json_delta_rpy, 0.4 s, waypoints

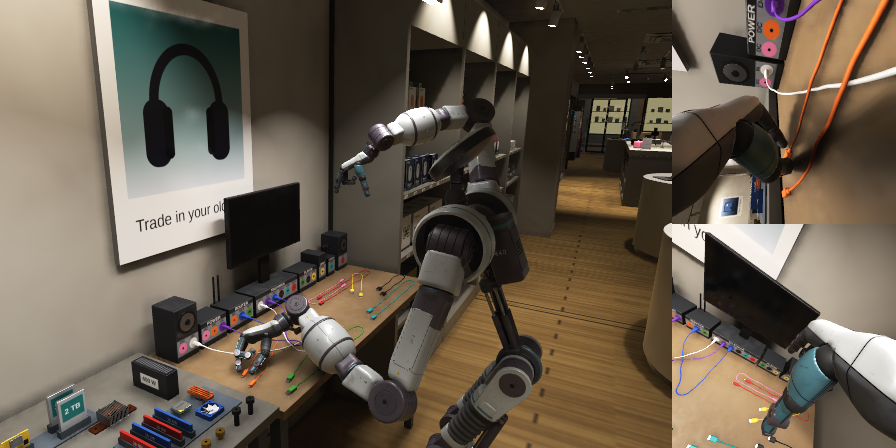R 584 -141 509, 0 0 -100, 100 0 0, 85, tips 21 -14 152, 22 129 153, 8 55 93. L 612 505 19, -17 73 -66, -94 -33 -12, 9, tips 20 -37 153, 23 -80 155, 9 -55 93. Base. Camera -321 1540 835, 49 -84 -24, -86 -50 1

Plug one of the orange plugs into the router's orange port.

{"right": {"position": {"x": 0.3, "y": 0.2, "z": -0.3}, "thumb": {"thumb_x": -0.1, "thumb_y": 0.3, "thumb_z": 0.1}, "index": {"index_x": -0.1, "index_y": 0.1, "index_z": 0.0}, "middle": {"middle_x": 0.0, "middle_y": 0.0, "middle_z": -0.1}}, "left": {"position": {"x": -0.3, "y": 0.0, "z": -4.4}, "rotation": {"roll": -0.2, "pitch": 0.0, "yaw": -0.1}, "thumb": {"thumb_x": 1.7, "thumb_y": -1.0, "thumb_z": 0.8}, "index": {"index_x": -0.1, "index_y": 2.7, "index_z": 0.1}, "middle": {"middle_x": 0.0, "middle_y": 0.0, "middle_z": 0.2}}}
